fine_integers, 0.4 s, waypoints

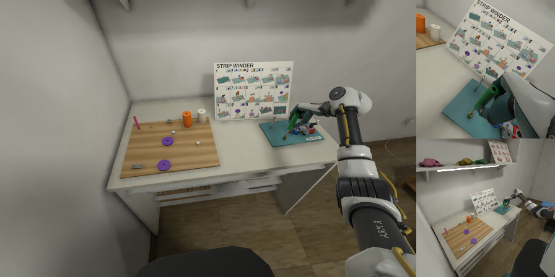R 594 -476 120, 8 23 -97, 97 21 13, 5, tips 15 34 124, 15 63 125, 6 45 63, -10 43 56, -22 42 50. Base. Head -8 43. Camera 102 -18 598, 68 -10 -72, -14 -99 0
59370,-47618,11979,-18863,-23803,-3614,488,1517,3403,12381,1538,6287,12509,643,4494,6305,-1004,4343,5569,-2176,4198,5037,0,0,0,-1405,7519

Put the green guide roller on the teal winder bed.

59223,-47507,10786,-21581,-21691,-3751,0,1734,4242,12108,1697,5269,12213,638,4501,6307,-1018,4368,5554,-2136,4198,5031,-4,11,-6,-1408,7517
